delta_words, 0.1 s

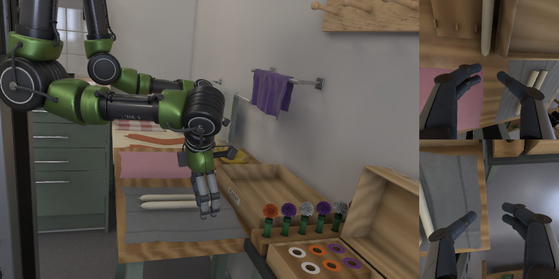R 23 350 672, 19 98 -3, 31 -9 -95, 45, tips 0 -31 146, 12 31 146, -12 31 146. L 33 376 1091, 12 97 -22, 26 -25 -93, 27, tips 0 23 145, 12 -22 147, -12 -22 146. Camera 455, 3 28 96, 99 -10 0

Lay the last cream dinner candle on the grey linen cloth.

R right 0 open 1t500500500i500500500m500500500 L right 39 down 1 away 26 tipnear 3 close 1t500500500i500500500m500500500
